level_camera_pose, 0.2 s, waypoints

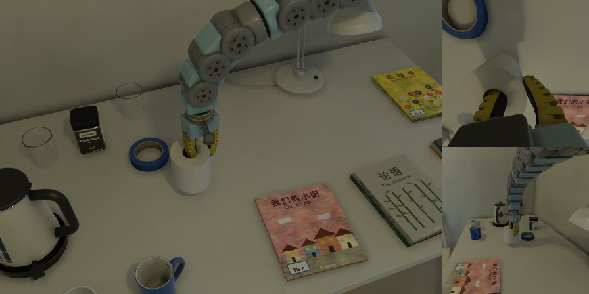R -51 828 786, 0 100 0, 85 0 53, 28. Base. Camera 942, 0 71 70, 100 0 0
R487707446500600500585500553028 B500500500

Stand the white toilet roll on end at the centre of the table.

R487707447500600500585500553023 B450520499
